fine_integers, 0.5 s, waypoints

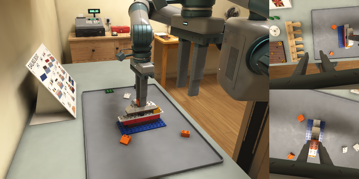R 487 106 919, 0 0 -100, 37 -93 0, 31. L 373 350 1093, 0 0 -100, 37 -93 0, 43. Camera 487 804 1295, 3 -91 -42, -100 -4 0
48672,10606,91867,-30817,-5933,56,3073,37259,34964,109278,30864,5850,19,4271

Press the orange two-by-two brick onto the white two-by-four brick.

48559,10594,91162,-30814,-5942,22,46,37289,34980,109271,30859,5847,13,4271
